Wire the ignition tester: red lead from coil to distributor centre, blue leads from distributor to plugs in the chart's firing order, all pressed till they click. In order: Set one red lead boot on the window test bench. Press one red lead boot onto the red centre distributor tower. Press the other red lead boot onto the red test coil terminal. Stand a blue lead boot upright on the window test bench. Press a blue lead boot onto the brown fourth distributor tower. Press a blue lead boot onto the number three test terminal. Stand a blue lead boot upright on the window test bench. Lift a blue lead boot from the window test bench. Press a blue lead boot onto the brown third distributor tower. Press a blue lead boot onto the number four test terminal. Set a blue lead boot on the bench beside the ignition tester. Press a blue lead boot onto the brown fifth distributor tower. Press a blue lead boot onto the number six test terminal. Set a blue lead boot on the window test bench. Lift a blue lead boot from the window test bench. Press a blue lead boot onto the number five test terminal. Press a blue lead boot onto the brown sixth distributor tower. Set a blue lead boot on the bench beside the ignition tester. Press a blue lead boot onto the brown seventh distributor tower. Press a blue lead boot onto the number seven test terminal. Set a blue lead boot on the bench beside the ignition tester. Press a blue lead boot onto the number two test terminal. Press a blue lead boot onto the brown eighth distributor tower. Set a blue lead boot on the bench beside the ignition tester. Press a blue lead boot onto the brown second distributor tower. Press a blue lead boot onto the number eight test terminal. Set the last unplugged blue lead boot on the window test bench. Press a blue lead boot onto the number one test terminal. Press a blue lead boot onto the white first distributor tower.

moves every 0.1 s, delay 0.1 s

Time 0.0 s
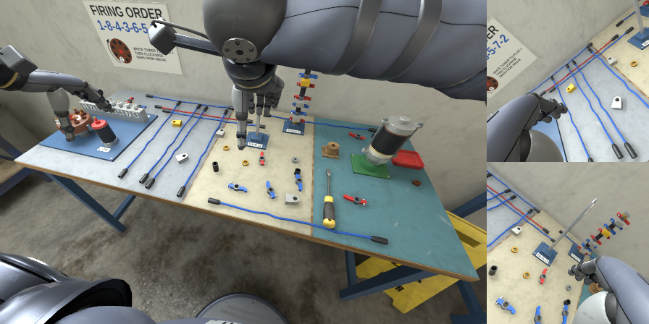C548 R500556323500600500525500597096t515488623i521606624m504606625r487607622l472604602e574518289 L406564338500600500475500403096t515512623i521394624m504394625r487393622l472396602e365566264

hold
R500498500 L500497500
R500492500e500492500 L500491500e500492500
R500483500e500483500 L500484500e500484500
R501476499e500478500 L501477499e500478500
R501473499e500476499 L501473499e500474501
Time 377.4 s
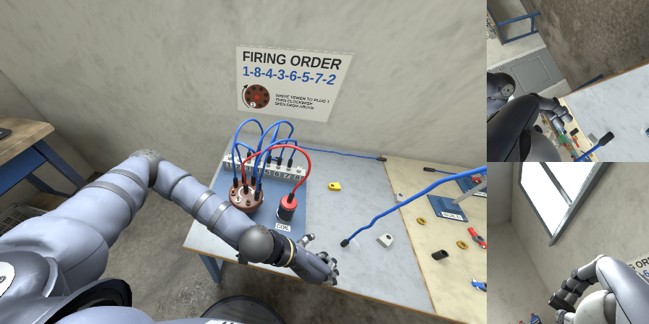C548 R579534278400501499498450587011t514534624i524560626m506560625r490543556l478542551e606614218 L549631284571545555454471584065t515494624i523414625m506414625r490459566l479461559e440586319

R500505480 L513513507
R500505481 L512511506
R500505483 L510510506
R499504486 L509509505
R499503488 L508508504
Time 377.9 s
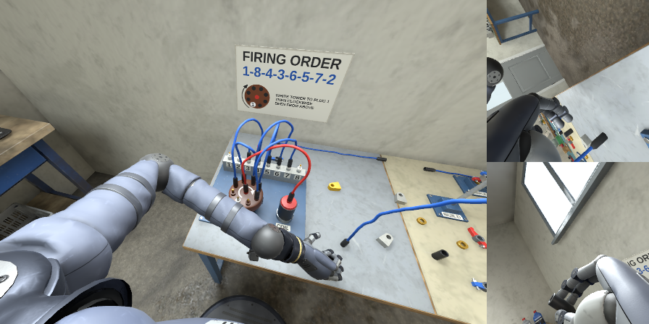C548 R579537267400502499498450587011t514534624i524560625m506560625r490543556l478542551e602617211 L556637287571545555454471584065t515494624i523414625m506414625r490459566l479461559e444588318

R500503490 L507507503
R500503491 L505506503
R500502493 L504504502
R500501496 L503502502
R500500498 L501501501
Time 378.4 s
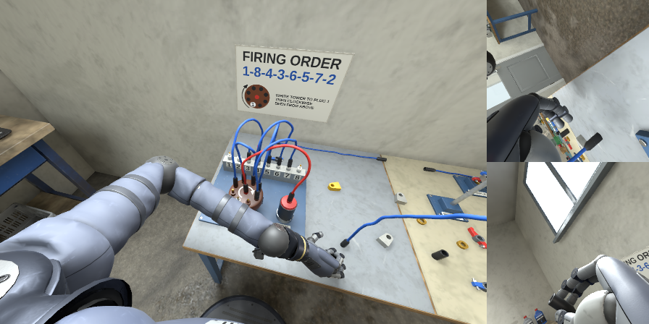C548 R579539263400502499498450587011t514534624i524560625m506560625r490543556l478542551e600618209 L559640289571545554454471584065t515494624i523414625m506414625r490459566l479461559e447589317

R500500499
hold
hold
L504502501497499500500t500490500i500509500m500508500
L508504502494497500500t500486500i500513500m500512500
L513507503490495500500t500487500i500512500m500512500
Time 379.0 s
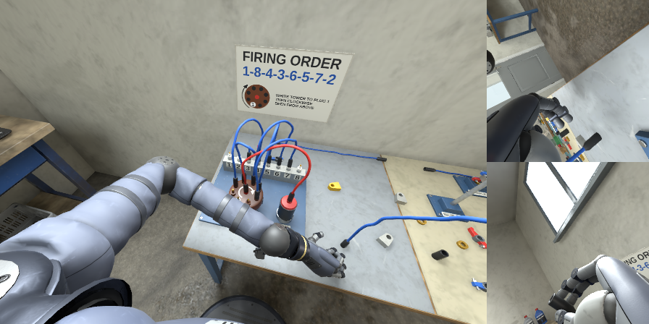C548 R579539262400502498498450587011t514534624i524560625m506560625r490543556l478542551e600618209 L561641289570547554452474584050t515486624i524421625m506420625r490459566l479461559e448590317

L516509503487495501500t500496500i500501500m500502500
L518510504485494501500t501484497i499507499m500507498r500500498l500500498
L518510505485494501500t500498500i500503500m500503500r500501501l500501500
L517510505487495501500i500501500m500501500
L517509506490496500500t501489498i500507499m500507499r500500499l500500499
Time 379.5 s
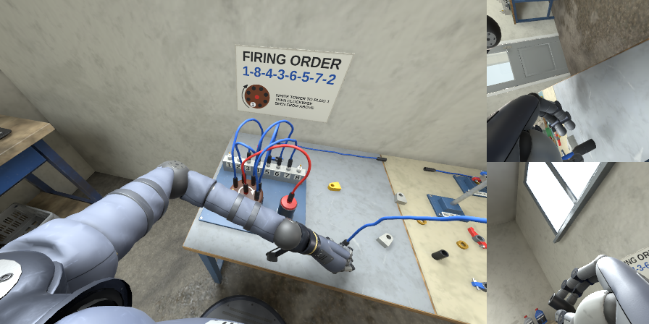C548 R579539262400502498498450587011t514534624i524560625m506560625r490543556l478542551e600618209 L569646291564560548445493583030t516474623i523429625m506429625r490460565l479461559e455591315

L518508509493497500500t500502500i500499500m501500500r500499500l500499501
L517507510496498500500t500492498i500505499m500505499r500499499l501499499
L514505509t499508502i501497501m500497501r500500501l501500501
L510503507
L505501505500500500500i500497501
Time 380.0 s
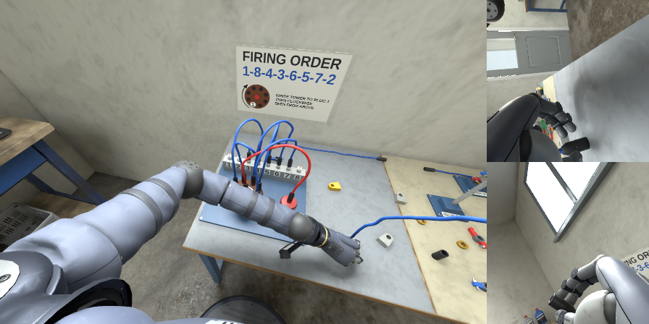C548 R579539262400502498498450587011t514534624i524560625m506560625r490543556l478542551e599618209 L578651296562564545441500581030t515475624i524430625m506430625r490460566l479461559e463589314

hold
Lt500501500
hold
Lt500494500i500505500m500504500
hold
